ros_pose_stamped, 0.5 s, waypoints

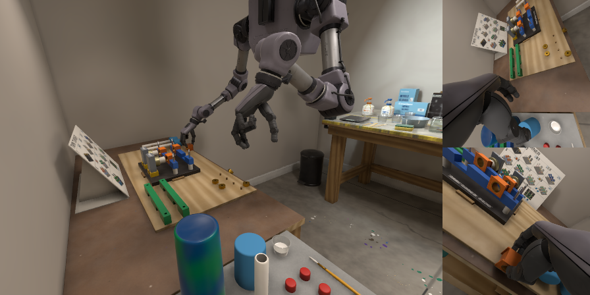R 306 -486 52, -1 0 -100, 100 0 -1, 27, tips 15 25 125, 22 66 125, 5 67 125, -11 40 65, -27 38 58. L 450 342 298, 4 38 -93, -52 80 30, 65, tips 15 -7 125, 24 -86 125, 5 -87 125, -11 -40 66, -27 -37 60. Base. Camera 812 746 466, -49 -81 -32, -84 53 -5
right_pose: {position: {x: 0.3058, y: -0.4862, z: 0.0524}, orientation: {x: -0.705, y: -0.709, z: 0.003, w: 0.001}}
right_gripper: {position: 0.0270}
right_thumb: {thumb_x: 0.0146, thumb_y: 0.0246, thumb_z: 0.1245}
right_index: {index_x: 0.0222, index_y: 0.0664, index_z: 0.1254}
right_middle: {middle_x: 0.0050, middle_y: 0.0668, middle_z: 0.1246}
right_ring: {ring_x: -0.0113, ring_y: 0.0403, ring_z: 0.0649}
right_little: {little_x: -0.0271, little_y: 0.0377, little_z: 0.0582}
left_pose: {position: {x: 0.4497, y: 0.3424, z: 0.2977}, orientation: {x: -0.261, y: 0.946, z: 0.179, w: 0.072}}
left_gripper: {position: 0.0647}
left_thumb: {thumb_x: 0.0152, thumb_y: -0.0071, thumb_z: 0.1246}
left_index: {index_x: 0.0241, index_y: -0.0865, index_z: 0.1253}
left_middle: {middle_x: 0.0050, middle_y: -0.0873, middle_z: 0.1251}
left_ring: {ring_x: -0.0113, ring_y: -0.0403, ring_z: 0.0660}
left_little: {little_x: -0.0270, little_y: -0.0375, little_z: 0.0596}
base: {forward: 0.0000, left: 0.0000, turn_left: 0.000}

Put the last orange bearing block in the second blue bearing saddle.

right_pose: {position: {x: 0.3143, y: -0.4915, z: 0.0924}, orientation: {x: -0.706, y: -0.709, z: 0.003, w: 0.001}}
right_gripper: {position: 0.0120}
right_thumb: {thumb_x: 0.0187, thumb_y: 0.0563, thumb_z: 0.1131}
right_index: {index_x: 0.0202, index_y: 0.0485, index_z: 0.1194}
right_middle: {middle_x: 0.0050, middle_y: 0.0518, middle_z: 0.1186}
right_ring: {ring_x: -0.0114, ring_y: 0.0403, ring_z: 0.0589}
right_little: {little_x: -0.0271, little_y: 0.0377, little_z: 0.0541}
left_pose: {position: {x: 0.4508, y: 0.3425, z: 0.2973}, orientation: {x: -0.262, y: 0.945, z: 0.183, w: 0.071}}
left_gripper: {position: 0.0648}
left_thumb: {thumb_x: 0.0153, thumb_y: -0.0071, thumb_z: 0.1245}
left_index: {index_x: 0.0245, index_y: -0.0863, index_z: 0.1256}
left_middle: {middle_x: 0.0050, middle_y: -0.0878, middle_z: 0.1252}
left_ring: {ring_x: -0.0113, ring_y: -0.0403, ring_z: 0.0653}
left_little: {little_x: -0.0270, little_y: -0.0379, little_z: 0.0599}
base: {forward: 0.0003, left: 0.0000, turn_left: 0.000}
